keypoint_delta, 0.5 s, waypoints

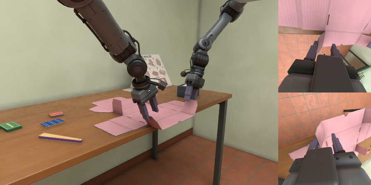R 252 257 979, -27 93 -26, -66 -37 -65, 46. L 45 257 778, 26 93 26, 66 -37 65, 47. Base. Camera 326, 0 22 98, 100 0 0

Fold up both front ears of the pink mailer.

R445514446497499499503503505 L555514553497502497503498503 B500500500
